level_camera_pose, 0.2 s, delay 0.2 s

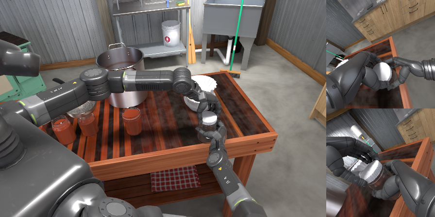R 145 663 676, -51 21 84, 85 -1 52, 67, tips 16 6 124, 22 88 125, 5 89 125, -11 90 122, -27 89 109. L 151 605 665, 5 99 -10, -90 0 -43, 62, tips 17 -9 125, 21 -85 125, 3 -87 125, -13 -81 122, -28 -82 109. Camera 736, -4 64 77, 100 6 0
R536666419449521584585499552067t500500500i500500500m500500500r500500500l500500500 L538651416505599490410500457062t500500500i500500500m500500500r500500500l500500500

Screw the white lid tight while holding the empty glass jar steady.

R536666419449521583585499553052t500548488i498474497m500486498r500493500l499500500 L537651416499599488400500509047t497466493i499519498m502513498r501505500
